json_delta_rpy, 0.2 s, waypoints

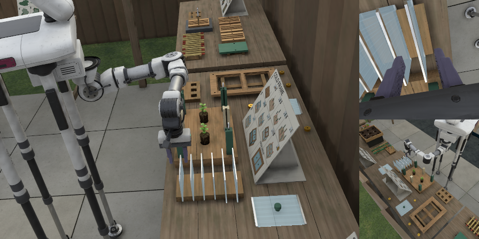R 505 -407 155, 1 -1 -100, -96 26 -1, 44. Base. Camera 363 -1466 1058, 13 82 -56, 97 -23 -11

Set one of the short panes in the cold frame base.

{"arm": {"position": {"x": 1.0, "y": -2.1, "z": -7.0}, "rotation": {"roll": 0.5, "pitch": 0.0, "yaw": 0.0}, "grip": 0.20}, "base": {"forward": -0.1, "left": 0.1, "turn_left": 0.0}}
